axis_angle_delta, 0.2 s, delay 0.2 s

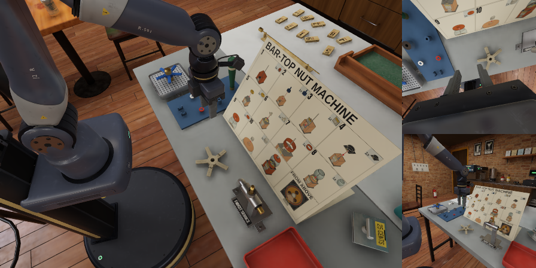R 456 21 155, -2 -2 -100, 28 -96 1, 40. Base. Camera 400 -405 646, 3 57 -82, 97 -20 -11

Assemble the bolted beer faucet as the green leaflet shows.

position: -1.8 12.1 -3.3; rotation: 0.52 -0.85 0.04 0.6
base: 0.0 0.0 0.0
